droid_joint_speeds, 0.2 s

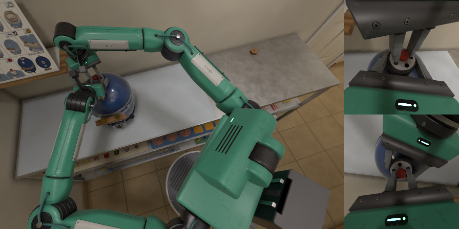R joints 113 9 -98 52 -70 101 65, 722 -60 350, 0 0 -100, 37 93 0, 26. L joints 93 26 -80 91 -103 43 -163, 719 -58 319, 52 -69 -51, -80 -60 -1, 73. Torso joints 580. Base. Camera 173 135 940, 23 -34 -91, -84 -54 -1

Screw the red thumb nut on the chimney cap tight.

[0.00, 0.00, 0.00, 0.00, 0.00, 0.00, 0.00, 0.99, 0.00, 0.00, 0.00, 0.00, 0.00, 0.00, 0.00, 0.43, 0.000, 0.000, 0.000, 0.00]
